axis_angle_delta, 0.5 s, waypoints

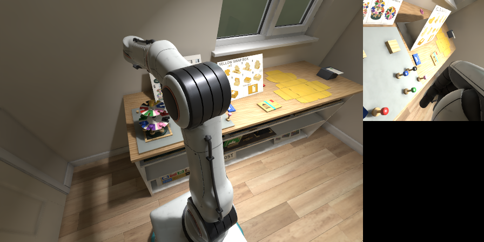R 535 -114 247, -41 -7 -91, 18 -98 -1, 22, tips 21 36 177, 22 97 179, 9 62 105, -14 57 94, -31 56 85. Camera 13 121 688, 62 -31 -72, -44 -90 0

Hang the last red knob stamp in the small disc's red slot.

position: -1.4 -2.6 -10.4; rotation: -0.07 0.03 -1.00 7.4; gripper: 2.1; thumb: -0.1 0.0 0.0; index: 0.0 -0.1 0.0; middle: 0.0 0.0 0.0; ring: 0.0 0.0 -0.1; little: 0.0 0.0 0.0
